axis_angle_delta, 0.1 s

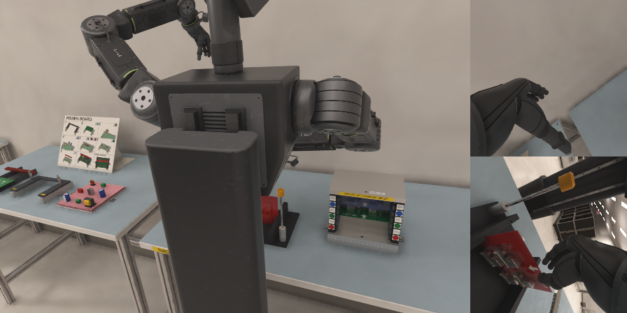R 355 70 993, 0 50 -87, -100 3 2, 15, tips 12 26 105, 18 53 105, 3 53 105, -11 54 102, -23 55 92. L 544 301 1438, 0 0 -100, -100 0 0, 81, tips 13 10 103, 18 -89 104, 3 -89 105, -11 -90 102, -24 -88 86. Base. Camera -557 -259 1559, 84 36 -40, 36 -93 -9

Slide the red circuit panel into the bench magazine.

right position: 0.0 -0.1 -2.4; gripper: 1.5; thumb: 0.0 0.0 0.0; index: 0.0 0.0 0.0; middle: 0.0 0.0 0.0
left position: 0.0 0.0 0.0; rotation: 0.83 -0.56 -0.03 0.1
base: 0.0 0.0 0.0
